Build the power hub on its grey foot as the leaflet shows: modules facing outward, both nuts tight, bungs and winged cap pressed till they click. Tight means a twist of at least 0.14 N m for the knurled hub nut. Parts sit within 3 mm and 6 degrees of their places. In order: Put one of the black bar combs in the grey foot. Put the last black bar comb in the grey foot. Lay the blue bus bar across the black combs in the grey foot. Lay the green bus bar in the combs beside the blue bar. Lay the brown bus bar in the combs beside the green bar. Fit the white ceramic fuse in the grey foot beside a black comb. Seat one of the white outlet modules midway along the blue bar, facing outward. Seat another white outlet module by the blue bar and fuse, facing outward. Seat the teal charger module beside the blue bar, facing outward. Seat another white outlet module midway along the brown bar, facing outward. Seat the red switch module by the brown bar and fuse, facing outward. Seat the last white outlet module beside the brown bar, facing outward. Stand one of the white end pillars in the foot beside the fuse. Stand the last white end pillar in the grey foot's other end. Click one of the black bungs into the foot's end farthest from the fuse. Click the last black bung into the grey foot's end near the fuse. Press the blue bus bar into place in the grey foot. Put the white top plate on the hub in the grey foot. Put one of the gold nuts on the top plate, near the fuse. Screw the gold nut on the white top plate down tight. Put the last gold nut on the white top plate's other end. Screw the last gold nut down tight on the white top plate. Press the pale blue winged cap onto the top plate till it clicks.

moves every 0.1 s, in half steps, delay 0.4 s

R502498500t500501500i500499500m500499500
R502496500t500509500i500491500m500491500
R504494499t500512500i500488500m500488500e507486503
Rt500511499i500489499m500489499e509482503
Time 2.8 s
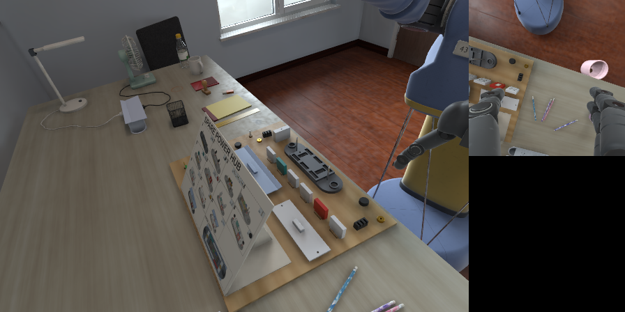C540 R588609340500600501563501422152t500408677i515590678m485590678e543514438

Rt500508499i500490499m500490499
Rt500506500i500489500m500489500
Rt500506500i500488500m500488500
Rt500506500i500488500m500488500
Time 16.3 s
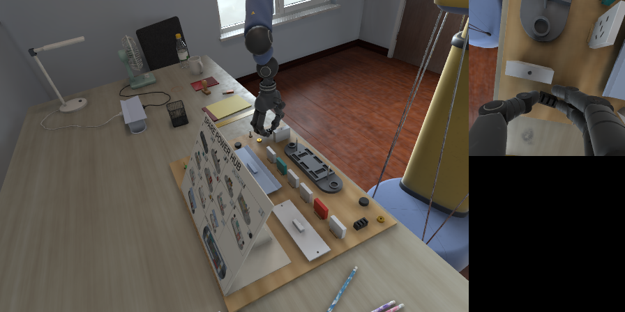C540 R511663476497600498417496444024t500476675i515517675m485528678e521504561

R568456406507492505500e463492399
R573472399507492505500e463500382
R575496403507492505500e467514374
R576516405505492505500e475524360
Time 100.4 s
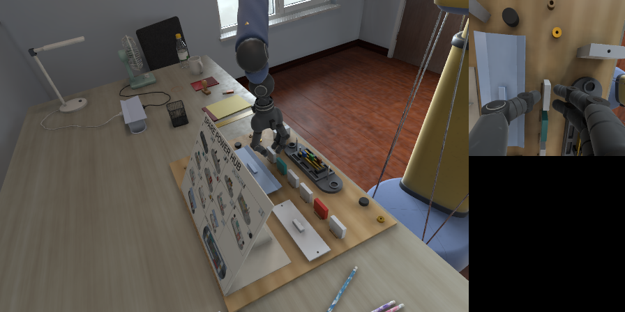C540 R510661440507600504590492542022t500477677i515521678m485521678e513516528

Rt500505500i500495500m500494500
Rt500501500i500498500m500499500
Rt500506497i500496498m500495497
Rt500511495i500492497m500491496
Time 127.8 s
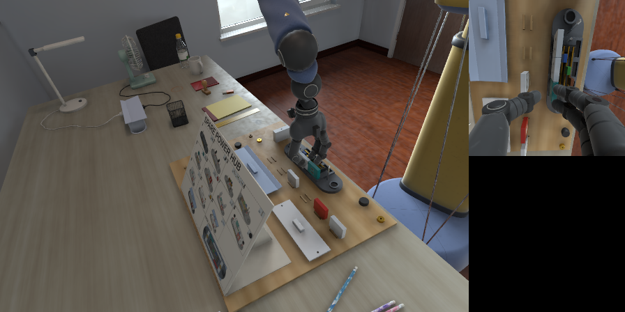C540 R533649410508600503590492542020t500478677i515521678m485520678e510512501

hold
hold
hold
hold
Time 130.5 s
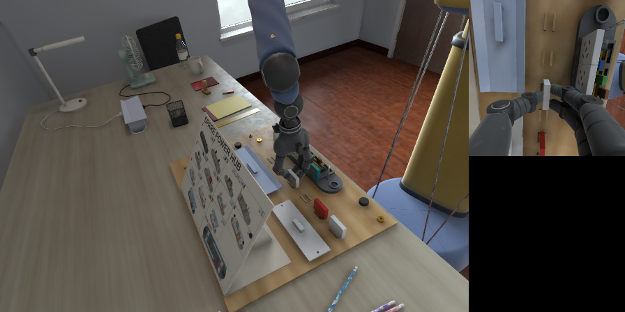C540 R525660407506600504590493542009t500482678i515513679m485514679e512518497

R511460506i500488496m500488496
R526442520500500502500
R547424537e491460546
R566414554499500504500e491454560
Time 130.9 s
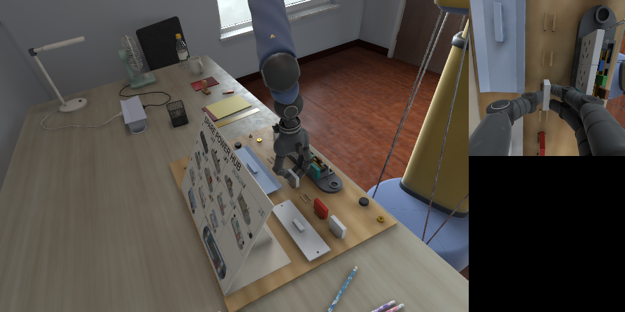C540 R525660407506600504590493542007t500484676i515513678m485513678e512517497

R582420570499500504500e495464570
R592436578498500502500e499476571
R582484570500500502500e502502552
R561550551500500502500e506534525
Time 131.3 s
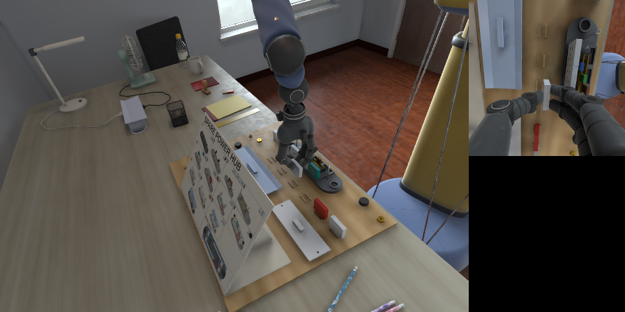C540 R531647413505600503590494542007t500484676i515513678m485513678e510509506

R537588528500500502500e509556505
R516582512e508550499
R507550503e506530499
R502520502
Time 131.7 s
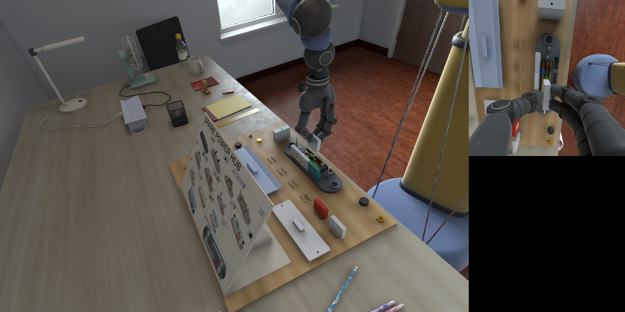C540 R548639427502600501591498542007t500484676i515513678m485513678e510509517

hold
hold
R504496499
hold
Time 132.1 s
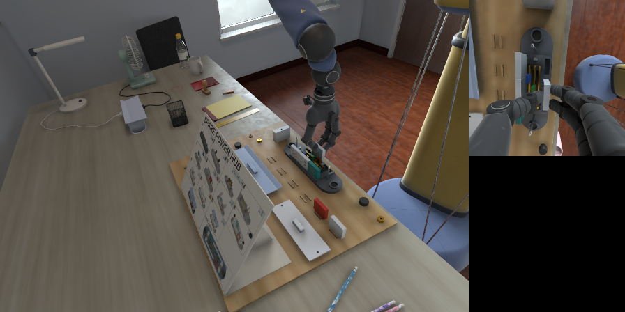C540 R550654430501600502591498542007t500484676i515513678m485513678e511516515

hold
hold
R502504500498502500500
R502508500
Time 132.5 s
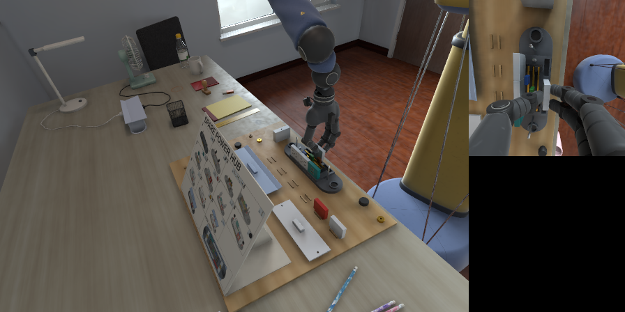C540 R550654430501600501591498542007t500484676i515513678m485513678e511516516

R502512500
R502510500
hold
hold
R502506500500500498500
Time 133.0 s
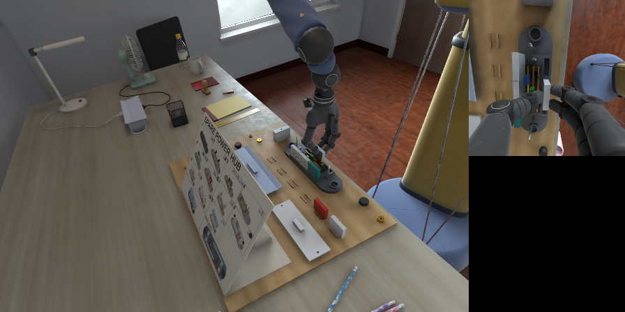C540 R550656430501600500591499541007t500484676i515513678m485513678e512517516

hold
hold
hold
hold
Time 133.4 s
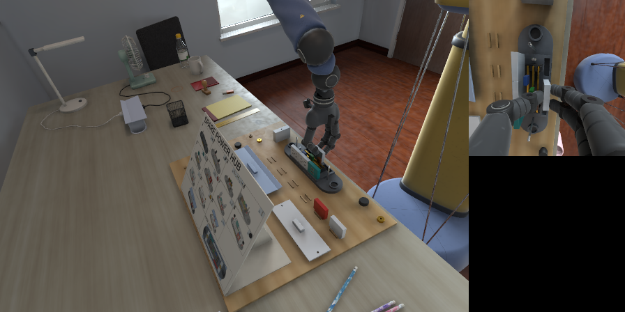C540 R551656430501600500591499542006t500484676i515513678m485513678e512517517

R504500499
R504494499
R502490500
R502486500
hold
R504492499
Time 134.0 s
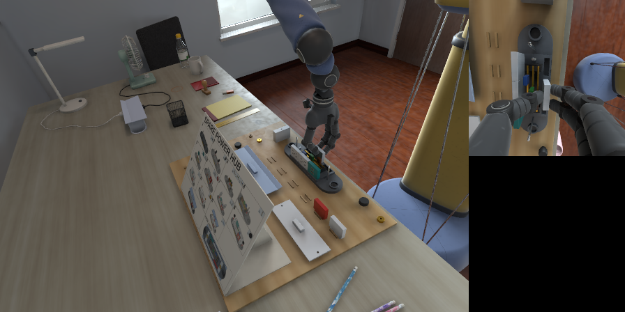C540 R551656430502600500591498542007t500484676i515513678m485513678e512517517

hold
hold
hold
hold
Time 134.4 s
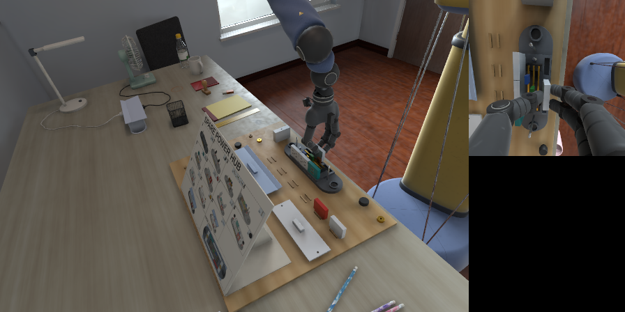C540 R551654430502600500591498542007t500484676i515513678m485513678e512516517

hold
R502502502
R503508504498500500500
R503512504
R502512502
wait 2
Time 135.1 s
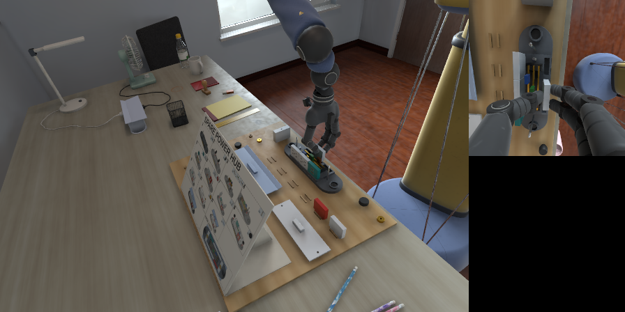C540 R551655430502600500591498542007t500484676i515513678m485513678e512517518

hold
hold
R502498500
hold
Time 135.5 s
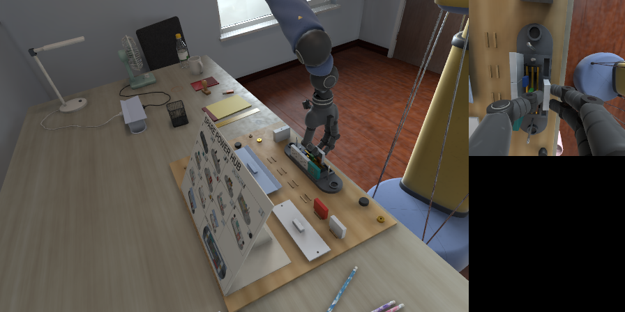C540 R550657430502600499591498542007t500484676i515513678m485513678e512518518

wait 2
Rt500501500i500505499m500505499
Rt500501500
Rt500501500i500505499m500505499
Ri500506500m500506500
Rt500500499i500503501m500503501
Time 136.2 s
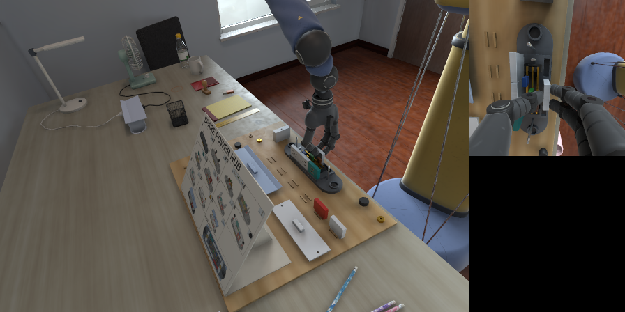C540 R550657430502600499591498542008t500484677i515514678m485514678e512518518

Rt500499500i500500501m500500501
hold
Rm500498500
hold
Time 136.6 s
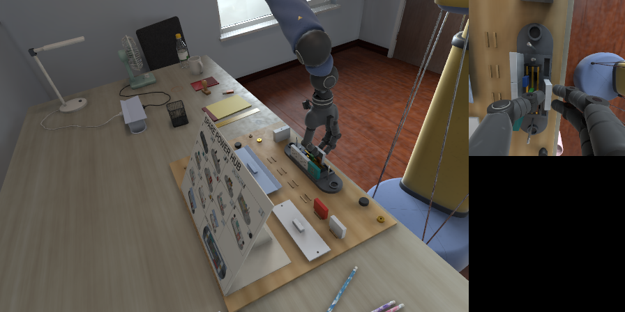C540 R550657430502600499591499542014t500484677i515521678m485521678e512518518

Rt500501500
hold
hold
hold
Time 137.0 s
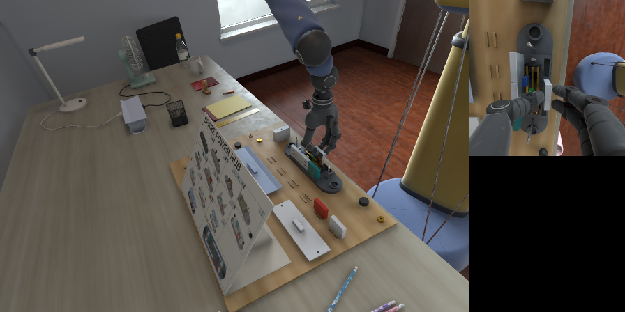C540 R550657430502600499591498542014t500483677i515520678m485519678e512518518

R502494498
R500492498
R500488498
R500486498
R500480498i500501500m500501500
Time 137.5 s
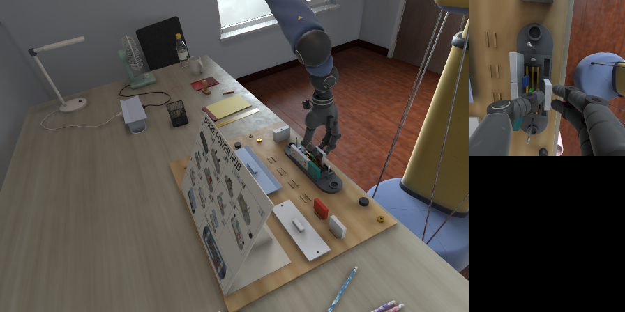C540 R550657430502600499591498542013t500484677i515520678m485519678e512518518

R501472496
R498460476
R494452450502500498500e492472461
R489462419
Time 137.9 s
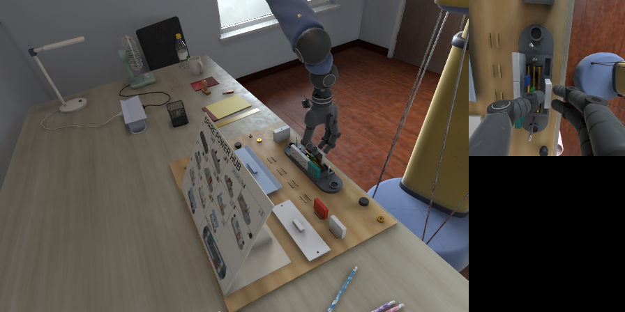C540 R550655430502600499591499542013t500484677i515520678m485519678e512517518

R483478393504498497500
R481496384504498497500
R479500380504498497500
R479504384e513506391
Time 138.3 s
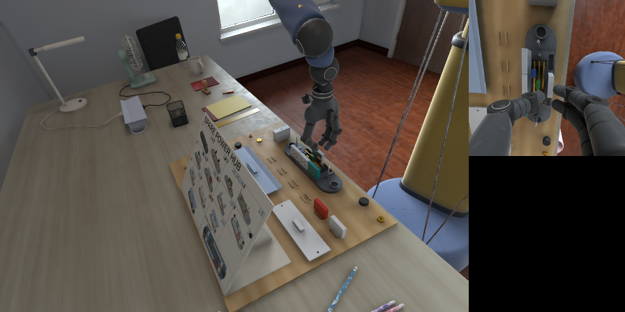C540 R548647423503600499591498542013t500484677i515520678m485520678e510512510

R481504384502500500500
R482508387502500500500
R486516399
R491526435
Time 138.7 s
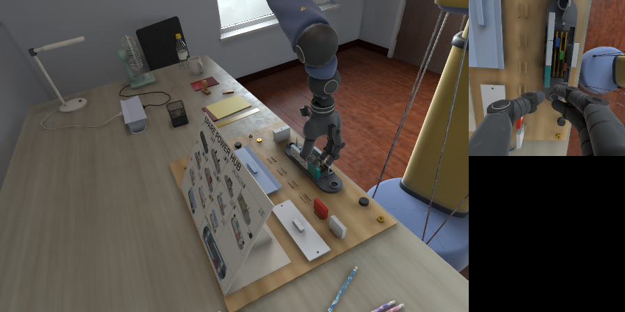C540 R544647399505600502590494543013t500484677i515520678m485520678e512514487

R497534470500500502500
R499524494
hold
hold
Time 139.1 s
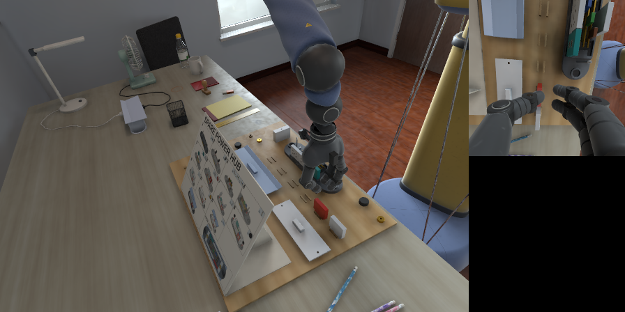C540 R540650377506600504590492543013t500484677i515520678m485520678e517517468

hold
hold
hold
hold
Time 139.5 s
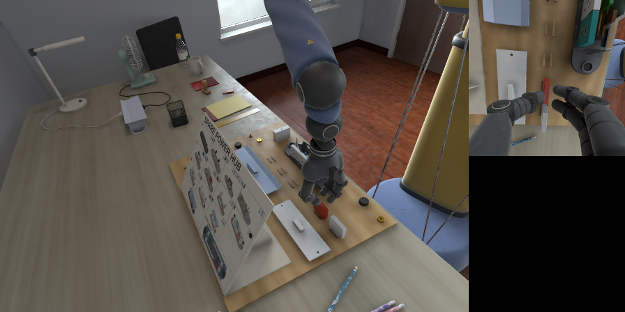C540 R539654375506600504590493543013t500484677i515520678m485520678e518519466

hold
R504500499t500493500i500501500m500501500
R504504499
R504506499t500494500
R502506498500500498500
R504510497
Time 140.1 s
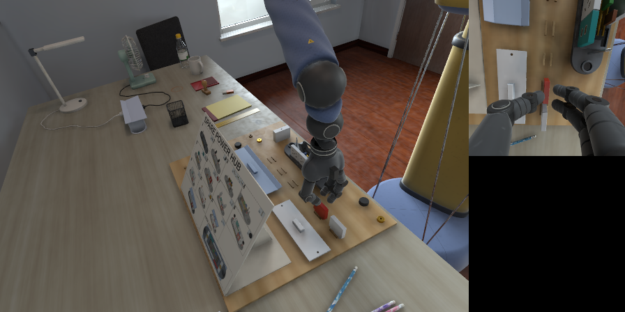C540 R539654375506600504590493543014t500484677i515520678m485520678e518519466

R504516499
R504522501
R502522500
R502514500
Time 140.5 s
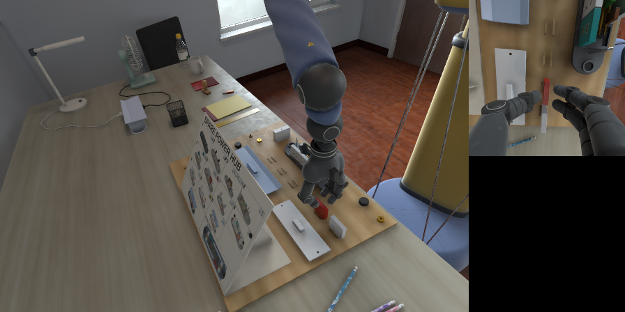C540 R539656374507600504590492543022t500477677i515521678m485521679e518520466

hold
hold
hold
hold
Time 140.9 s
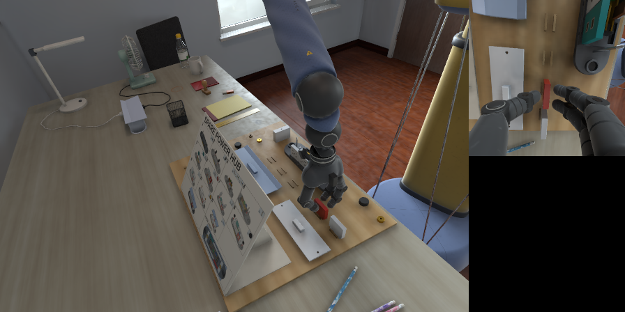C540 R539661374507600504590492543022t500477677i515521678m485521679e519523465

Rt500505500i500494500m500494500
hold
Rt500505500i500494500m500494500
Rt500505500i500494500m500494500
Rt500505500i500494500m500494500
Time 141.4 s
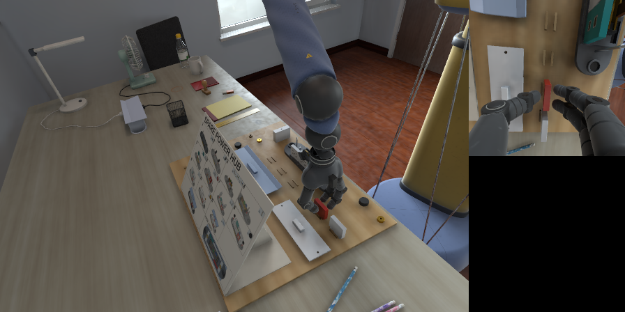C540 R539661374507600504590492543020t500478677i515520678m485520679e519523465

Rt500502499i500498499m500497499
Rt500508497i500494497m500494497
Rt500513494i500490495m500490495
R502492500t500515493i500489495m500489495
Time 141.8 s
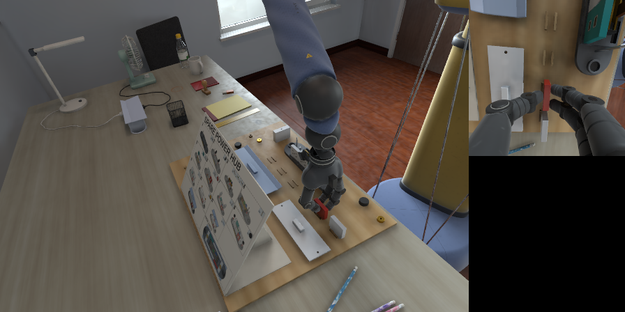C540 R539661374507600504590492543009t500483677i515514679m485514679e519523465

R502478500t500516493i500488495m500488495
R503460506t500515494e491474508
R505442517
R507430541
